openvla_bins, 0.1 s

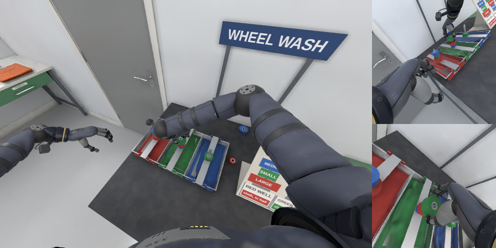R -28 80 696, 9 68 73, 54 -65 54, 51, tips 15 14 124, 24 80 125, 7 81 126, -10 43 55, -22 42 51. L -402 101 626, 35 64 68, -75 63 -20, 60, tips 15 -9 124, 21 -84 125, 4 -84 125, -13 -84 122, -27 -86 109. Base. Head -8 50. Camera 711, 0 -64 -77

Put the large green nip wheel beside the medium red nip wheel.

128 129 129 128 128 128 97 128 128 128 128 128 128 128 128 128 128 128 128 128 128 128 128 128 128 128 128 128 158 128 128 128 128 128 128 128 128 128 128 128 128 128 128 128 128 128 128 128 128
